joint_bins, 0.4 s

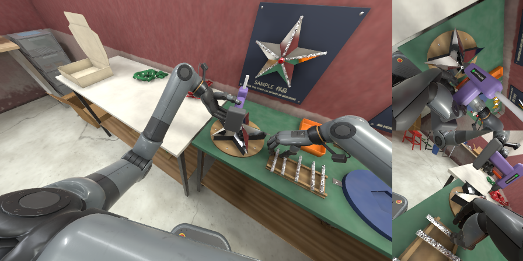R joints 17 73 -17 119 99 -68 -39, 487 -244 873, -1 0 -100, 28 96 0, 19, tips 17 29 123, 25 65 124, 6 65 124, -14 65 121. L joints 37 15 -9 106 78 -100 136, 546 -37 1030, -16 -99 2, -8 4 100, 39, tips 17 -23 123, 27 -88 125, 6 -67 125, -15 -70 121. Torso joints 591. Base. Camera 127 18 1343, 65 15 -75, 23 -97 0

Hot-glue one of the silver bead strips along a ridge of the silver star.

122 130 130 128 128 131 125 52 128 128 128 128 128 128 128 128 128 128 128 128 128 128 128 128 128 128 128 64 128 128 128 128 128 128 128 128 128 128 128 128 128 128 128 128
